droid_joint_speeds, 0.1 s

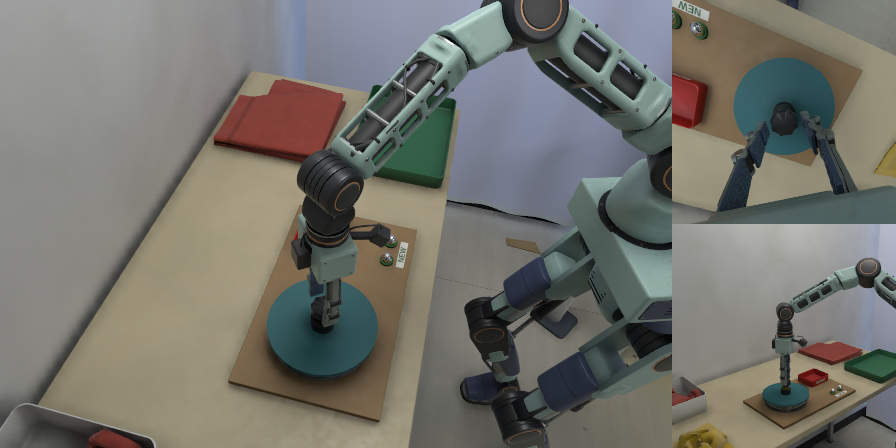R joints 22 56 49 83 -45 62 -160, 600 76 129, 0 0 -100, -28 96 0, 53. Torso joints 374. Base. Camera 664 577 900, -10 -65 -75, -99 10 5

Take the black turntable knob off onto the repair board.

[-0.08, -0.02, -0.09, -0.06, 0.06, 0.05, 0.29, 0.62, 0.000, 0.000, 0.000, 0.00]
